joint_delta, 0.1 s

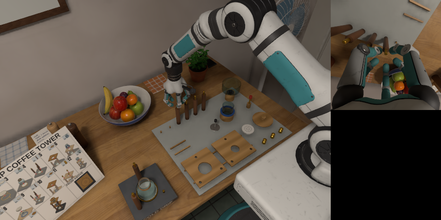R joints -8 51 84 0 45 -46, 668 87 173, 0 0 -100, 58 81 0, 38, tips 0 -27 147, 25 -8 147, 16 22 146, -16 22 146, -26 -8 147. Torso joints 778. Base. Camera -6 464 949, 62 -29 -73, -52 -85 -10

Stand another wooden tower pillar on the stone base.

R499510497499493502501t500500500i500500500m500500500r500500500l500500500 B500500500
